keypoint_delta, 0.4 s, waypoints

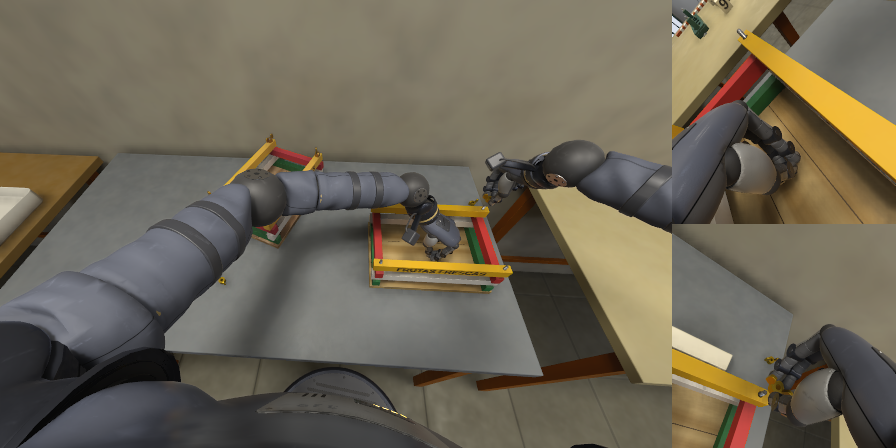R 380 469 423, 1 100 0, 18 -1 98, 8, tips 14 33 125, 24 56 126, 6 55 125, -10 41 58, -22 40 53. L 252 589 328, 0 100 0, -95 0 30, 0, tips 15 -41 124, 24 -50 125, 6 -49 125, -10 -40 65, -21 -39 58. Base. Camera 623, 0 81 59, 100 0 0

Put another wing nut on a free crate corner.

R499501500502499507499499492t501508497i499495498m500497498r500500500l500500500 L496520500502500501502500501t501495498i499503499m500501499r500500496l500500497 B500500500
